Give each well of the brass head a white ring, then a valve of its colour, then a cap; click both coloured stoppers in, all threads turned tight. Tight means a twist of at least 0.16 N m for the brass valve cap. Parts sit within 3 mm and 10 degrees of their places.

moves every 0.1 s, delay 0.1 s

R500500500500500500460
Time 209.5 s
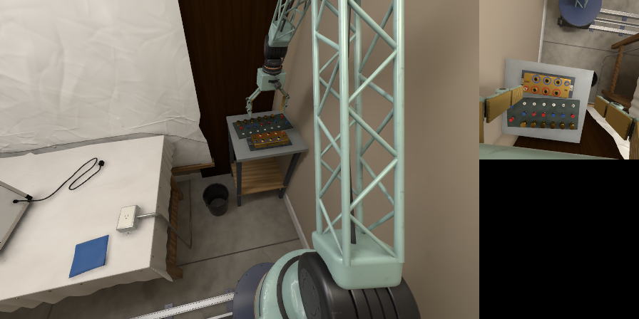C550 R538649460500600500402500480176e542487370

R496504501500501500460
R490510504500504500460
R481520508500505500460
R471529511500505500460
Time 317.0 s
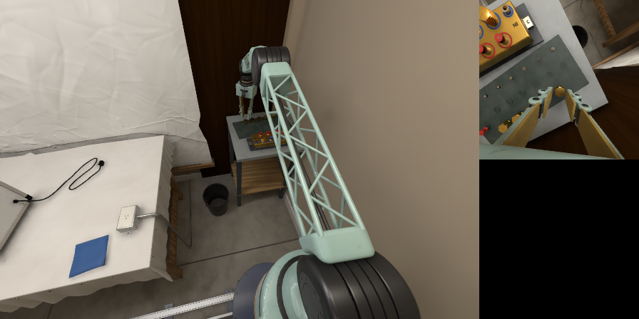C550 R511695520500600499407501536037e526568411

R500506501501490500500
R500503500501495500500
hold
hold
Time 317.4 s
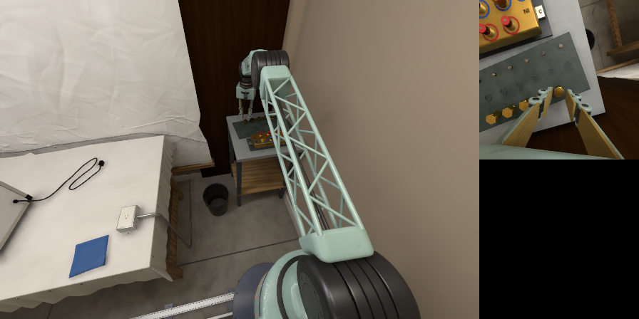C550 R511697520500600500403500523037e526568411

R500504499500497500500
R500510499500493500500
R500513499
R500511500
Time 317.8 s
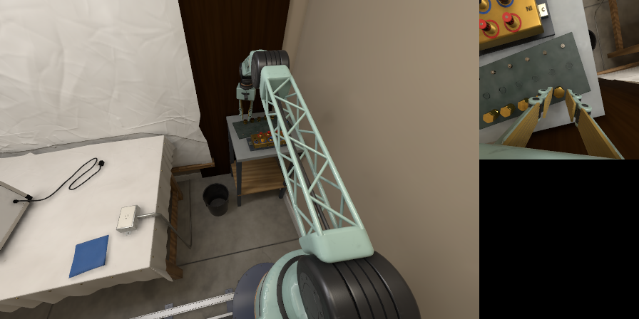C550 R511700520500600500401500517037e526570412

R500508500
R500505500500500500484
R500503500
hold
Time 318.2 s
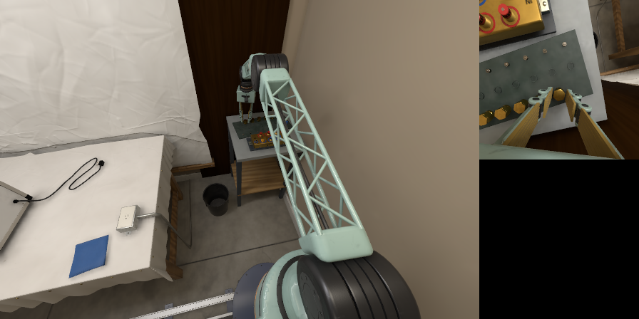C550 R511703520500600500401500517037e526572412

hold
hold
hold
hold
R500494500501493500490
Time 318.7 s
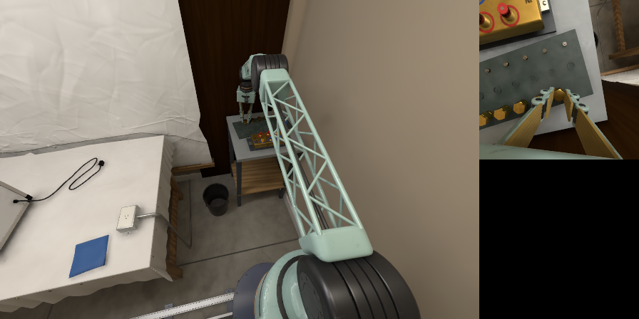C550 R511703520500600500401500517028e526572412

R500488500501486500500
R500479499500483500500
R501475499499483500500
R505476491499483500500
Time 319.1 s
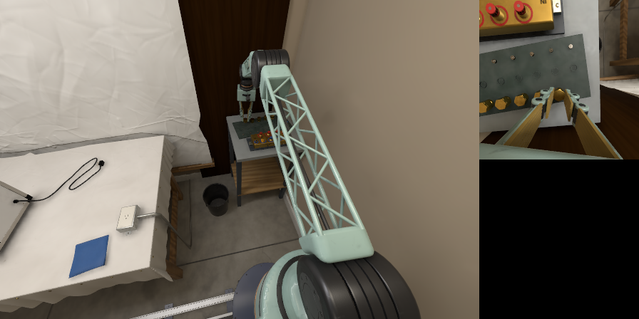C550 R511697519500600501400500497028e526565411

R510480481500483500500
R516484471500483500500
R519487466499483500500
R521491463498483499500
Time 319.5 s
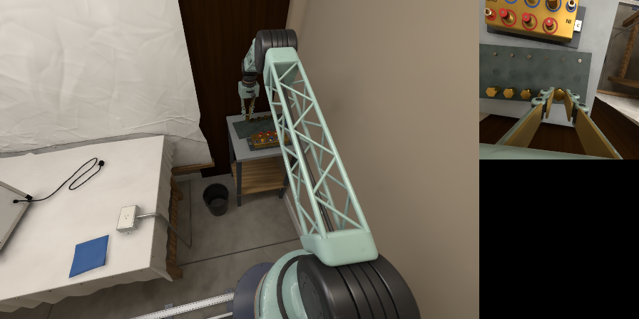C550 R516690510499600503404500471028e530544405

R521493463497483499500
R520493463497483499500
R520493464497483499500
R521493464498483499500
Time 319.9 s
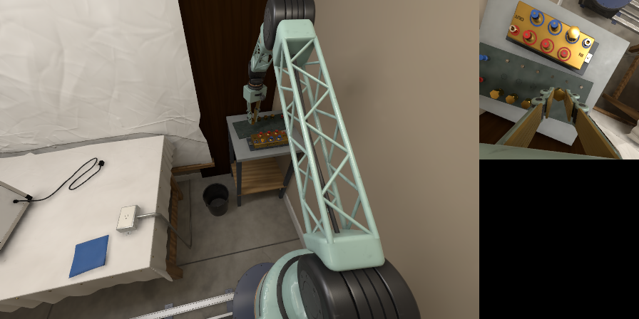C550 R525687494500600502415501447028e535528399

R521493464498483500500
R519495467498483500500
R516497471498483499500
R512501478497483499500
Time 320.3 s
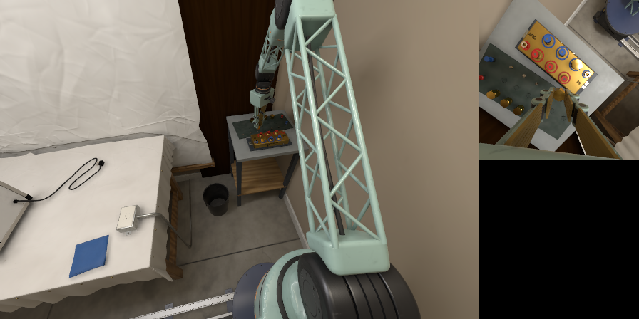C550 R533684479499600502432501427028e539516393

R509503485498483499500
R505506492498486499500
R502507497499491500500
R500504501500495500500
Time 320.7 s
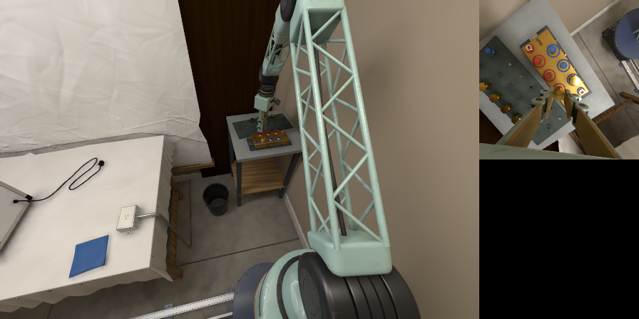C550 R537686473500600500450500413028e541515392

hold
hold
hold
R500505499
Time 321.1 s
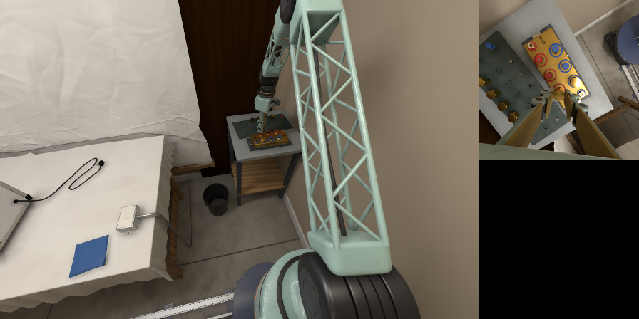C550 R537686474500600501453500412028e541516393

R500508499
R500509500
R500506501
R500504501
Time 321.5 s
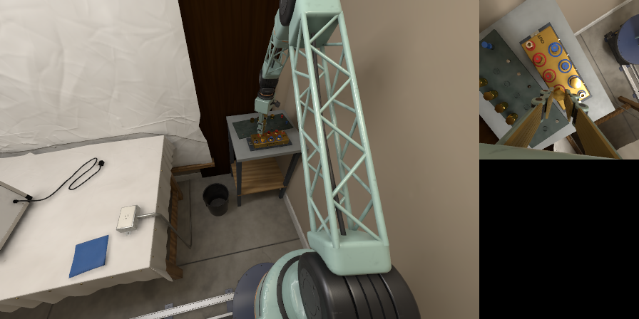C550 R537690473500600500453500412028e541518394

R500504500
R500504500
R500505500
R500505500
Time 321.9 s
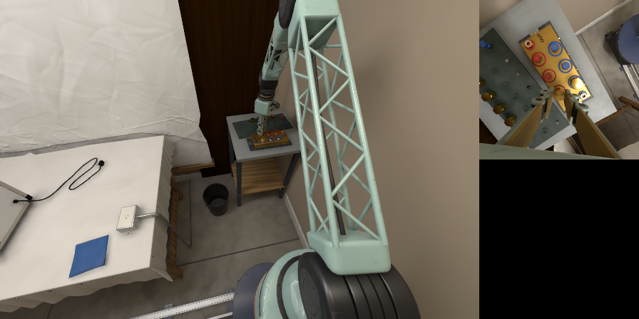C550 R537691474500600501453500412028e541519395

R500503500
R500502500
hold
hold
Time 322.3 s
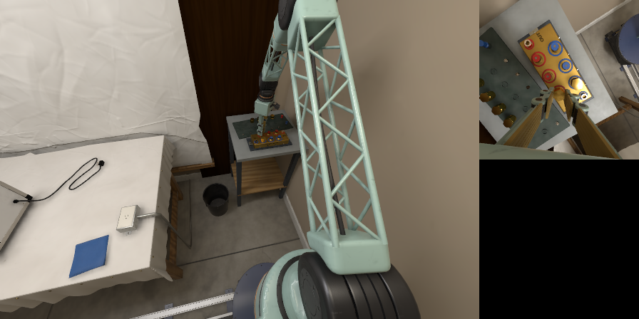C550 R537692474500600500453500412028e541520395

R500501500
R500500500500503500500
R500500500500517500500
R499500500500532500500
R500500500500539500500
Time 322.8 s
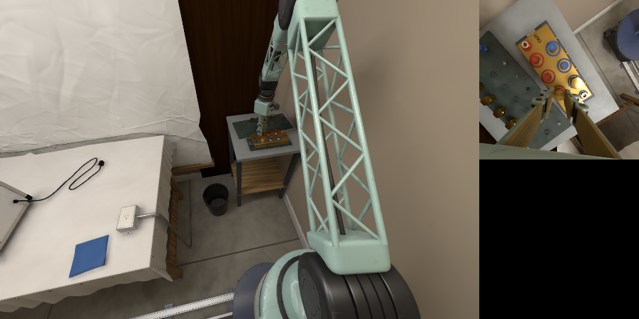C550 R537692474500600500438500421028e541520395

R500500500500540500500
R500500500500540500500
R500500500500540500500
R500500500500540500500
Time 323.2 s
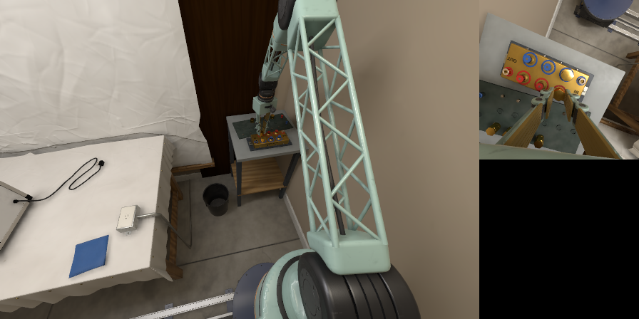C550 R536692474500600500404500471028e540520395

R500500500500540500500
R500500501500540500500
R500500501500540500500
R500500500500540500500
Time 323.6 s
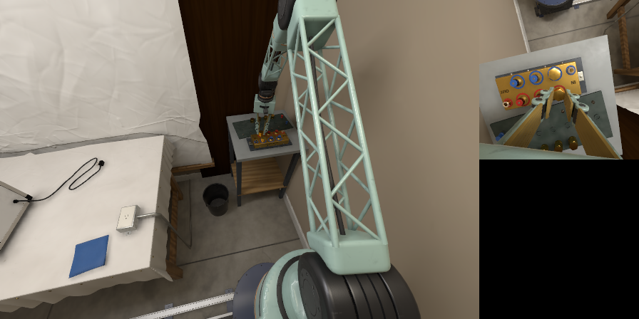C550 R536692474500600500405500531028e540520395

R500500500500540500500
R501500500500540500500
R501500500500540500500
R501500500500540500500
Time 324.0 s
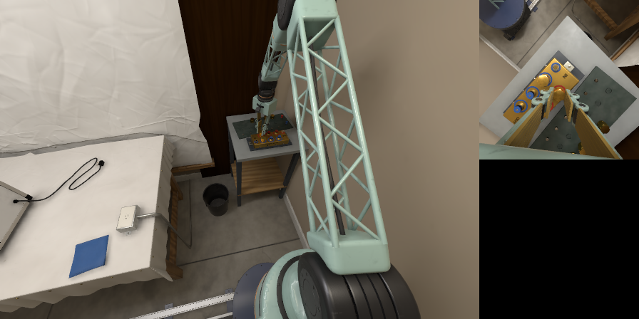C550 R536692474500600500439500579028e540520395

R501500500500540500500
R501500500500540500500
R501500500500540500500
R501500500500540500500
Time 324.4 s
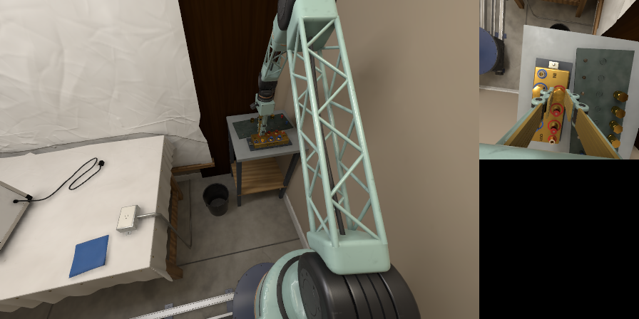C550 R536692474500600500496500600028e540520395

R501500500500540500500
R501500500500540500500
R501500499500540500500
R501500499500540500500
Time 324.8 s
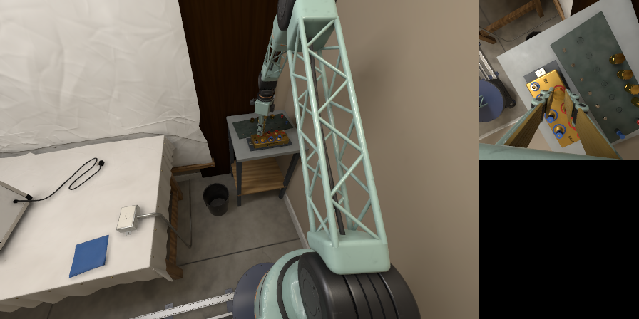C550 R536692474500600500554500584028e540520395

R501500499500540500500
R501500499501540500500
R501500499500537500500
R501500499500523500500
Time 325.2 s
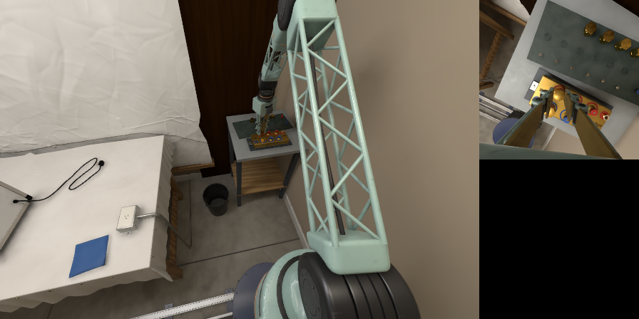C550 R536692474500600500592500539028e540520395

R500500499500508500500
hold
R500500499500500500500
hold
